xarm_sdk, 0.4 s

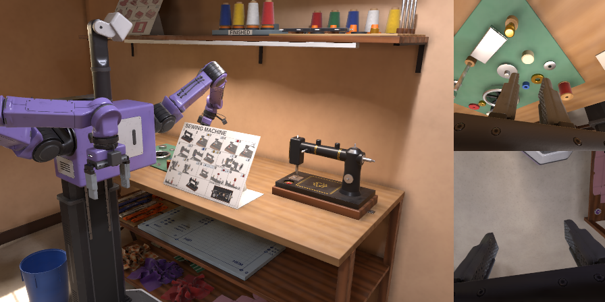R 368 -210 1035, 0 0 -100, 0 100 0, 94. L -74 631 933, -27 -27 -92, 60 -80 6, 30. Base. Camera 1244 -772 1445, -60 74 -29, 78 63 1
right.set_servo_cartesian([368.2, -210.4, 1035.4, 180.0, 0.0, -179.9])
right.set_gripper_position(850)
left.set_servo_cartesian([-74.5, 630.8, 933.4, 176.3, 22.1, 35.6])
left.set_gripper_position(272)
base.move(0.0, 0.0, 0.0)

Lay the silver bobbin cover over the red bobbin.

right.set_servo_cartesian([368.2, -210.5, 1035.3, 180.0, 0.1, -179.9])
left.set_servo_cartesian([-157.0, 634.3, 935.8, 179.9, 26.8, 49.4])
